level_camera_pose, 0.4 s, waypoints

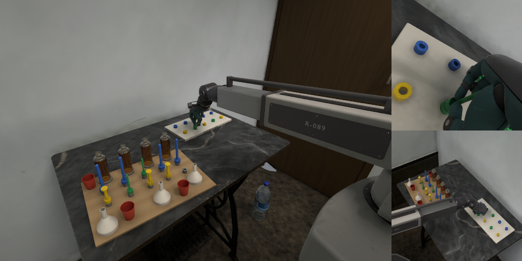R 4 462 903, 3 100 -4, -43 5 90, 0, tips 18 37 103, 20 55 102, 7 32 71, -8 28 66, -16 31 57. Base. Camera 499, 1 48 88, 100 -1 0
R501615476503600496457505590000t500500500i500500500m500500500r500500500l500500500 B500500500

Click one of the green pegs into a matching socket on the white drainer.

R501615476504600496458505590005t500493501i499509502m500502511r500501505l499500508
